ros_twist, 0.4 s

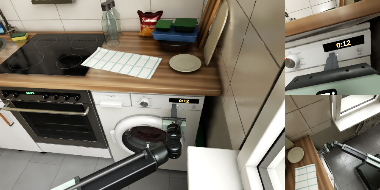R 742 -647 768, 100 1 -5, 1 -100 -1, 0. Camera 40 -630 1510, 72 15 -68, 14 -99 -7

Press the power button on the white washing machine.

twist: {linear: {x: -0.051, y: 0.015, z: 0.002}, angular: {x: 0.00, y: -0.01, z: 0.00}}
gripper: {position: 0.040}
